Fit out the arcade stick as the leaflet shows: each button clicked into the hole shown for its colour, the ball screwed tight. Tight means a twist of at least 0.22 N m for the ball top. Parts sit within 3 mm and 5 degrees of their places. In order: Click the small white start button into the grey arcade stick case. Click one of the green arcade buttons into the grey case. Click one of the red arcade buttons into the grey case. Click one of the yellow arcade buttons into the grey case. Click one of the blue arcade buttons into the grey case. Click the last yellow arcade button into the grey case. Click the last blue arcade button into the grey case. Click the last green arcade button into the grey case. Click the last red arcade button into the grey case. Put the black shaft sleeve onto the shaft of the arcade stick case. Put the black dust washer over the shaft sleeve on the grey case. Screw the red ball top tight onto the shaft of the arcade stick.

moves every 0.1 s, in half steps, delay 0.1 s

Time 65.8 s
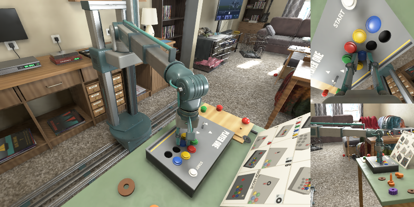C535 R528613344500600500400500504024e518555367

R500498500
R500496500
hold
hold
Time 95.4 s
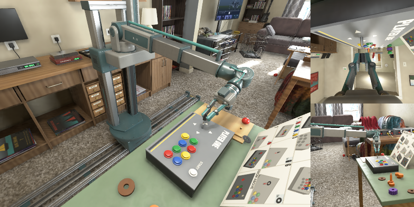C535 R555602367429553453555500417013e578569411

R498522498
R498530498
R500528498
R500524500
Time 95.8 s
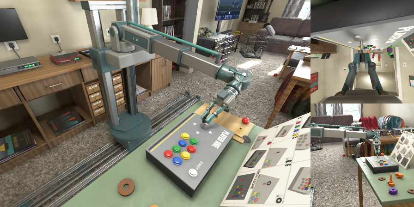C535 R555605367429553453555500417013e577571411

R500520500
hold
hold
hold
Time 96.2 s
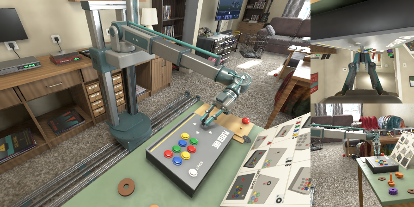C535 R555608367429553453555500417013e578574411

R500500500
hold
R500502500
R500514500
R500524500
R500528500
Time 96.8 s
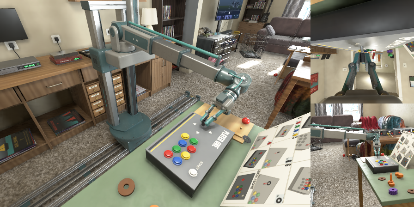C535 R555609367429553453555500417013e577575411

R500522500
R500512500
hold
R500502500
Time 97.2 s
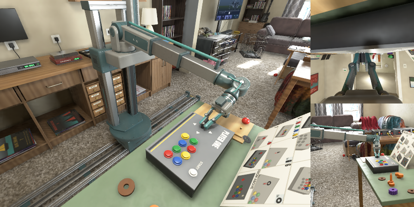C535 R555613367429553453555500417013e578579411

hold
hold
R500500500500500500514
hold
hold
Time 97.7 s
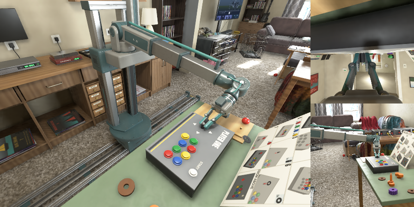C535 R555613367429553453555500417016e578579411

hold
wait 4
R510486508
R519472515
R521466514
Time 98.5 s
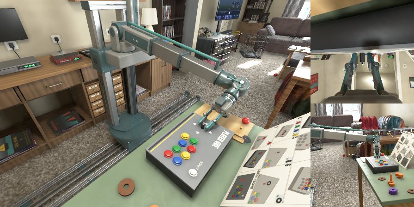C535 R556613367429553453555500417027e578578411

R512472508502500498500
R504476501510500488500
R502476500518500474520
R506470501524500465500
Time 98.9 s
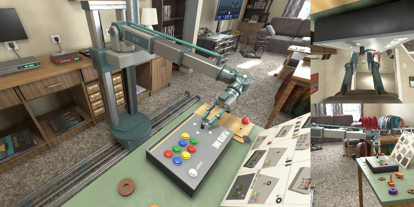C535 R558607369431555454555500417027e579573412

R510468500525500461500
R518468497527500460500
R526474495527500460500
R534482496527500460500
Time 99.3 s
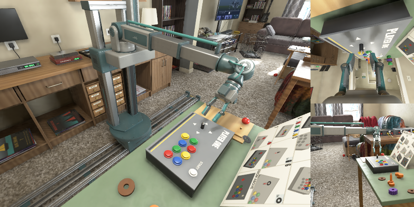C535 R560602369445575463555500417047e574558408

R537488493525500461500
R540494495525500461500
R539498493527500460500
R539504493527500460500
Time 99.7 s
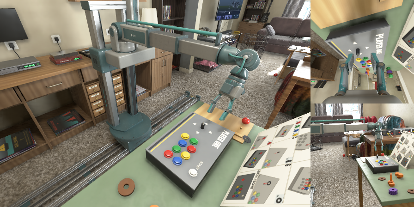C535 R566599368465591476555500417047e569548400

R541508492527500460500
R541508492527500460500
R542510494525502461500
R539510493517514472500
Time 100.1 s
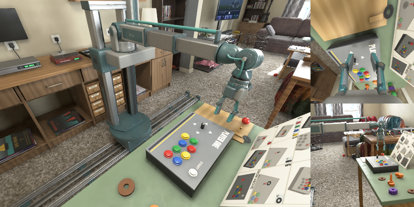C535 R573600367487599492555500417047e564545391

R537510493507530484500
R537510493503542493500
R537510493500546498500
R537512491500546500500
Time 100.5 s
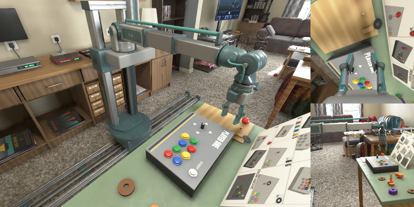C535 R580602366500600500543500410047e564546385

R537512491500546500500
R537512491500548500500
R537510491500548500500
R537510491500548500500
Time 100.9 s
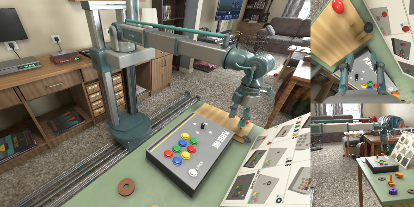C535 R586604364500600500516500401047e571547384

R537510491500546500500
R535512491500546500500
R535512491500546500500
R535514491500548500500
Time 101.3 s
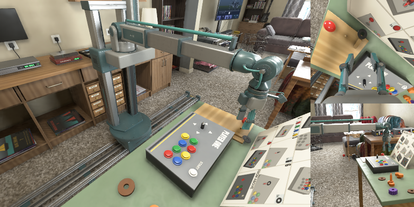C535 R593606363500600500487500401047e577549382

R535516491500548500500
R533518492500546500500
R533520492500546500500
R531522492500546500500
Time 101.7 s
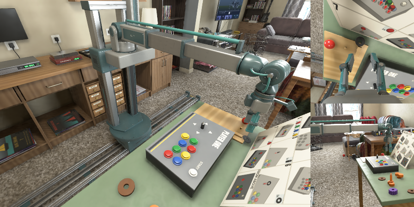C535 R599609361500600500459500409047e583551380

R528526495500546500500
R522526496500540500500
R516526497500530498500
R510530498500518498500
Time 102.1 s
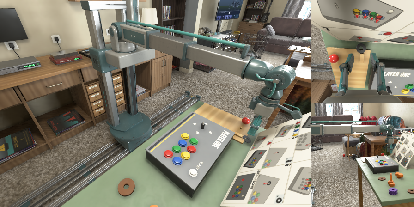C535 R604613360500600500436500423047e587555378

R504532499
R502526500
R502518500
hold
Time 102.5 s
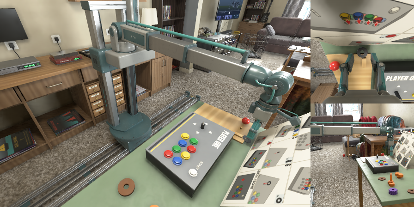C535 R605618360500600500430500428047e588560378

R500504500
hold
hold
R500522500
R500542500
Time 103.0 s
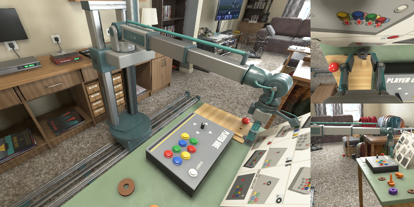C535 R605619360500600500430500428047e588561378

R500548500
R500538500
R500524500
R500516500
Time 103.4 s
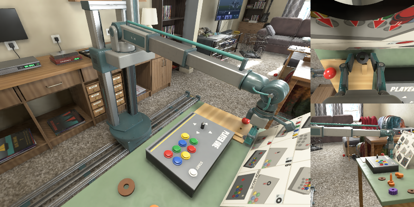C535 R605626360500600500430500428047e588567378

hold
hold
hold
R500500500500500500481
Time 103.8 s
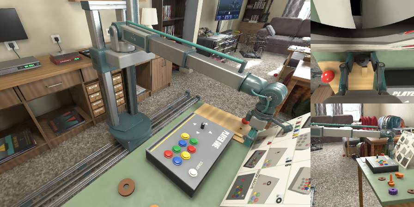C535 R605628360500600500430500428047e588569378

hold
hold
hold
hold
hold
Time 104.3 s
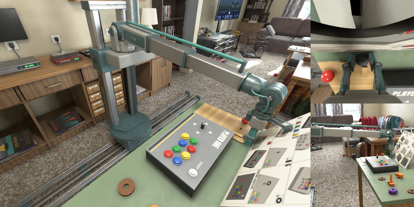C535 R605628360500600500430500428036e588569378

hold
hold
R500480500
R498456500500498500500
R490428500495492497500
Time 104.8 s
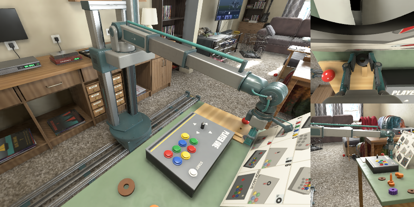C535 R605626359500600500430500428036e588568378

R476412502490484492500
R446408506487476486500
R418414509489474484500
R394428510489474484500
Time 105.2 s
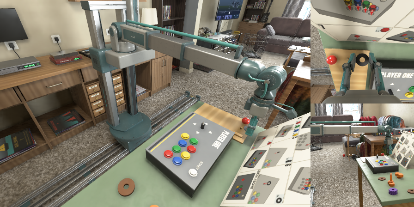C535 R600612360506600495438500422036e582556381

R382442512489474484500
R378450513489474484500
R374454514491474483500
R374458514491474483500
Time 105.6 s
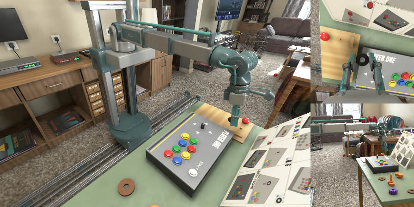C535 R579601362517598490451500413036e558546387

R376464513493474483500
R392488512493478485500
R414514510496484489500
R448534506
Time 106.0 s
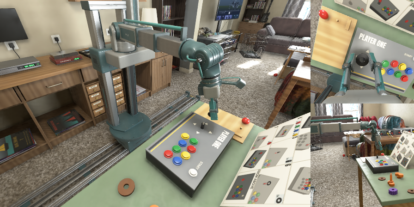C535 R559596365528595489465500406036e532542392

R476538502
R494528501
R498518500500500500500
R500508500
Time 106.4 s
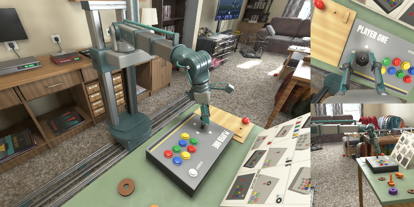C535 R554602365530595489467500406036e525548393

R500504500
hold
hold
hold
R498512500
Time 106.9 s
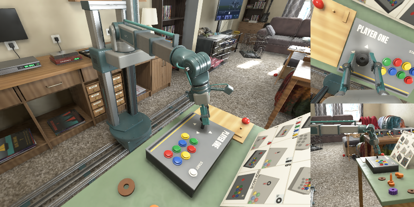C535 R554603365530595489467500406036e525549393

R498522500
R498526498
R500522498
R500516500
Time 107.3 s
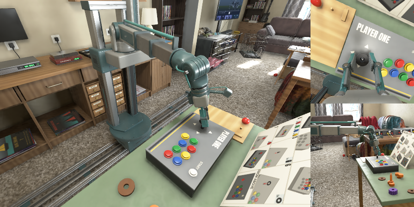C535 R554606365530595489467500406036e524551393

R500514500
R500512500
R500512500
hold
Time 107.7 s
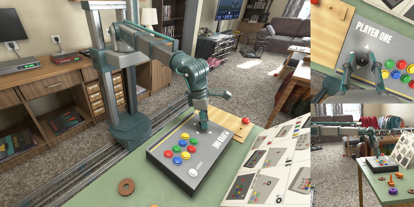C535 R554609365530595489467500406036e524554393

R500504500
hold
hold
R500510500
R500518500
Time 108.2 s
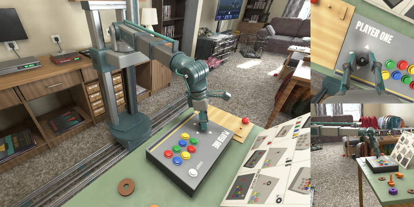C535 R554609365530595489467500406036e524554393

R500522500
R500518500
hold
R500506500
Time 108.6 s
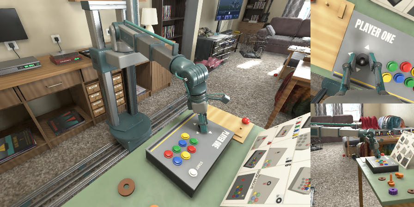C535 R554613365530595489467500406036e524557393

hold
hold
R500500500500500500515
R500500500500500500510
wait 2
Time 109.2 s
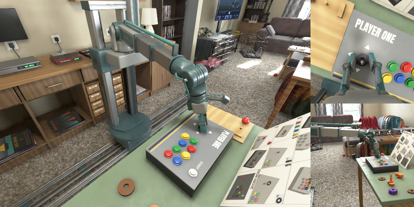C535 R554613365530595489467500406036e524558393

hold
hold
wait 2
R500482500
R502462502500498500500
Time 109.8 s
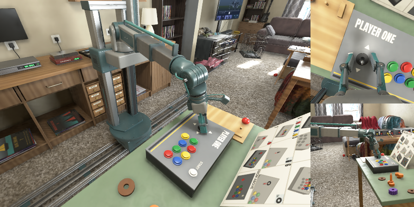C535 R554613365530595489467500406046e524558393

R513440506501486506500
R531432513502472510504
R563446523503464516500
R592468534503460516500
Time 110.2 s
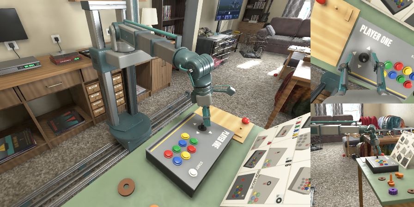C535 R557603366528596493476499403049e527550392

R609490540503460518500
R616502541503460516500
R618508541501460516500
R618510543499460516500
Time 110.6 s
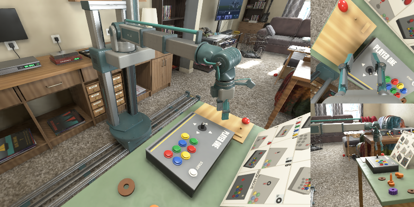C535 R575601373519598500500500400050e547545393

R618510543497460517500
R616510543497462517500
R616512541497462515500
R613516540497462515500
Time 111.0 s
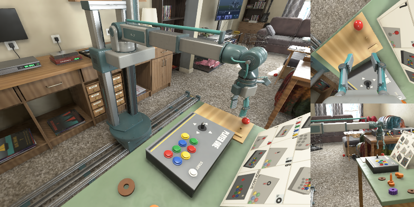C535 R596603380508600502524500403050e571546397

R598526534496468513500
R576536526496474509500
R546540518
R524538510498492502500
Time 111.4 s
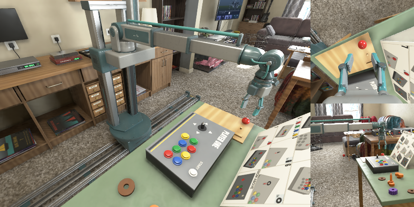C535 R612608386500600500542500409050e592550402

R509528502
R502518500500500500500
hold
R500504500
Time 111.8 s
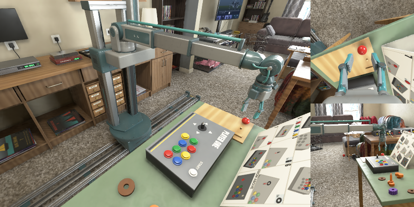C535 R614612387500600500544500410050e596554403

hold
hold
hold
R498514500
R496530499
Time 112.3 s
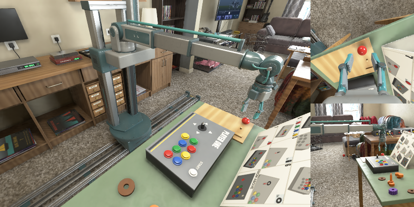C535 R614613387500600500544500410050e596555403

R496550499
R498558498
R500548500
R500532500
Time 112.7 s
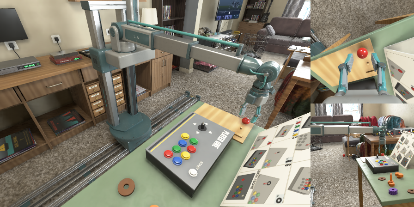C535 R614620387500600500544500410050e595561403

hold
R500504500
hold
R500500500500500500470
R500500500
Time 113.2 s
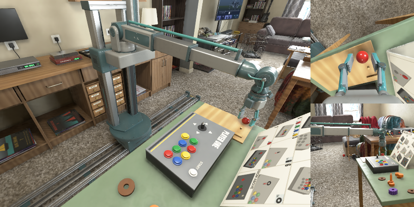C535 R614624387500600500544500410050e595565403

hold
hold
hold
hold
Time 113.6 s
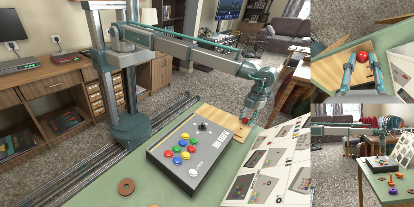C535 R614624387500600500544500410034e595565403

hold
hold
R500482500
R498462498500498500500
R478442492500486500500
